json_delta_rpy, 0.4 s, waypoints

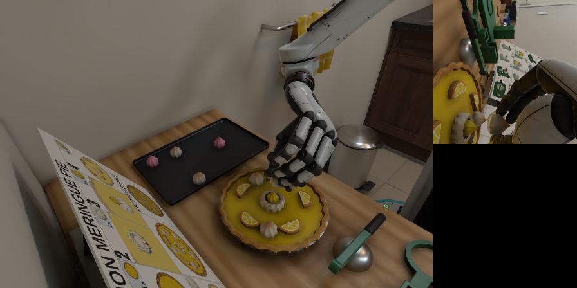R 617 -322 975, 78 -10 -62, 25 96 16, 27, tips 19 41 176, 29 90 178, 6 89 178, -18 84 173, -39 87 155. Camera 991 -122 1370, -56 -57 -60, -68 73 -6

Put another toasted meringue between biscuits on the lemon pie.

{"arm": {"position": {"x": -8.9, "y": 58.7, "z": -25.3}, "rotation": {"roll": 0.7, "pitch": 0.2, "yaw": 13.5}, "grip": 0.09, "thumb": {"thumb_x": 1.3, "thumb_y": 3.6, "thumb_z": -0.6}, "index": {"index_x": 0.4, "index_y": -4.1, "index_z": -0.7}, "ring": {"ring_x": 0.0, "ring_y": -0.3, "ring_z": 0.1}}}
